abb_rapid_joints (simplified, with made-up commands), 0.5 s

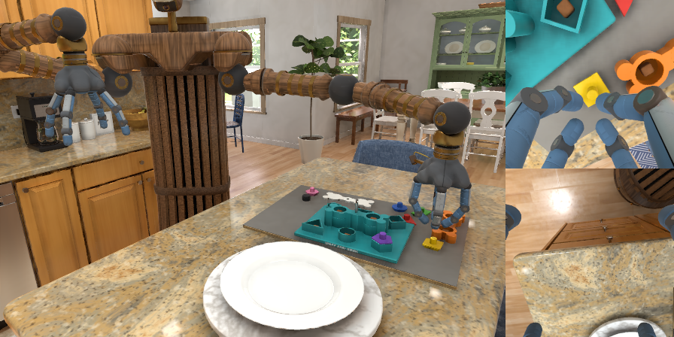R joints 48 104 -75 117 110 -96 -17, 570 -146 352, 0 0 -100, 0 100 0, 195, tips 0 -110 179, 109 0 179, 0 109 179, -109 0 179. L joints 68 87 -94 47 91 -84 -47, 665 827 98, 0 -1 -100, -90 43 -1, 28, tips 0 24 179, 24 0 179, 0 -24 179, -24 0 179. Torso joints 399. Base. Camera 1551 345 543, -95 -2 -31, -1 100 -3
T_ROB_R: MoveAbsJ [47.5,104.4,-74.9,117.2,109.5,-96.1,-17.3], v10, fine, tool0;
T_ROB_R: g_MoveTo 195.4;
T_ROB_R: Set_thumb [0.0,-109.6,178.9];
T_ROB_R: Set_index [109.4,0.0,179.0];
T_ROB_R: Set_middle [0.0,109.4,179.0];
T_ROB_R: Set_ring [-109.4,0.0,179.0];
T_ROB_L: MoveAbsJ [67.9,86.7,-94.2,46.9,91.1,-84.3,-46.7], v10, fine, tool0;
T_ROB_L: g_MoveTo 27.6;
T_ROB_L: Set_thumb [0.0,23.5,178.6];
T_ROB_L: Set_index [24.2,0.0,179.0];
T_ROB_L: Set_middle [0.3,-23.7,178.6];
T_ROB_L: Set_ring [-23.8,0.2,178.6];
Set_torso [398.7];
Set_base [0.0,0.0,0.0];

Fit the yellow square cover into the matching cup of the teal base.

T_ROB_R: MoveAbsJ [47.5,104.4,-74.9,117.2,109.6,-96.1,-17.3], v10, fine, tool0;
T_ROB_L: MoveAbsJ [67.6,86.5,-94.6,46.2,90.6,-83.8,-46.6], v20, fine, tool0;
T_ROB_L: g_MoveTo 27.9;
T_ROB_L: Set_thumb [0.0,23.9,178.4];
T_ROB_L: Set_index [24.4,0.0,178.5];
T_ROB_L: Set_middle [0.4,-23.8,178.6];
T_ROB_L: Set_ring [-23.9,0.2,178.6];
